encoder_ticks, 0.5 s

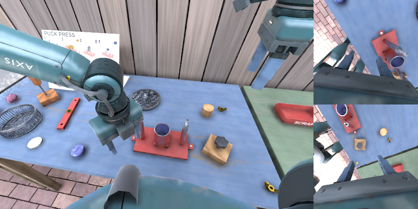R joints 146 66 -117 117 -59 103 -11, 336 -296 1156, 0 0 -100, 87 -49 0, 68. L joints 124 17 -118 122 -68 60 -59, 319 37 985, 0 0 -100, 50 -87 0, 66. Torso joints 398. Base. Camera 109 -15 1329, 70 -13 -71, -18 -98 0
3714,2799,717,3385,1373,3223,1925,68,3461,2242,702,3439,1273,2731,1377,66,398,0,0,2048

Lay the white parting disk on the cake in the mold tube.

3714,2797,718,3383,1375,3224,1925,68,3529,2526,590,3637,1181,2767,1301,66,397,0,0,2048
